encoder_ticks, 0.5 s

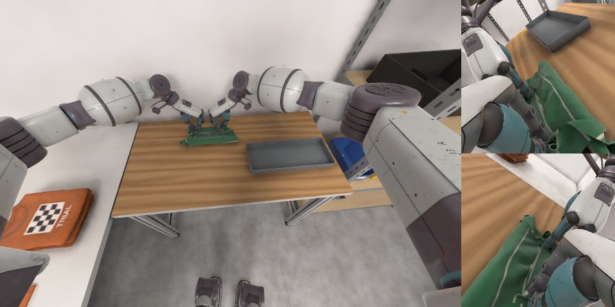R joints 100 13 -99 64 119 -53 -65, 763 136 828, 0 0 -100, -20 98 0, 0, tips 21 46 154, 30 64 155, 6 61 155. L joints 83 52 -73 84 105 -58 -60, 735 259 831, 0 0 -100, -20 98 0, 0, tips 21 -46 155, 30 -64 155, 5 -60 154. Torso joints 481. Camera 187 9 1433, 57 7 -82, 13 -99 0
3186,2200,923,2775,3396,1442,1304,0,21,46,154,30,64,155,6,61,155,2988,2642,1218,3005,3238,1385,1371,0,21,-46,155,30,-64,155,5,-60,154,481

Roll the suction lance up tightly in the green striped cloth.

3184,2203,930,2763,3396,1432,1292,49,21,23,153,30,93,155,6,91,155,2986,2646,1224,2995,3243,1377,1357,49,21,-22,153,30,-93,155,5,-90,155,481
